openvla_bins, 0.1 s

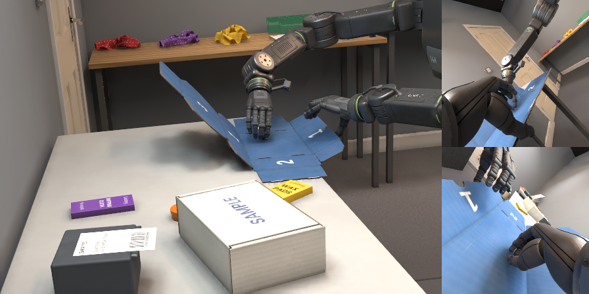R 109 -29 1624, -2 100 5, 1 5 -100, 5, tips 12 32 104, 17 49 105, 3 49 105, -10 50 102, -23 51 92. L 249 -53 1563, -37 64 67, 58 72 -38, 65, tips 15 1 104, 18 -76 105, 3 -76 105, -11 -77 102, -23 -78 91. Base. Camera 1270, -7 -95 -29

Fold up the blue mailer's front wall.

128 128 128 128 128 128 80 128 127 128 128 128 128 128 128 128 128 128 128 128 128 128 121 124 124 126 129 126 192 127 127 129 128 128 128 128 128 128 128 128 128 128 128 128 128 128 128
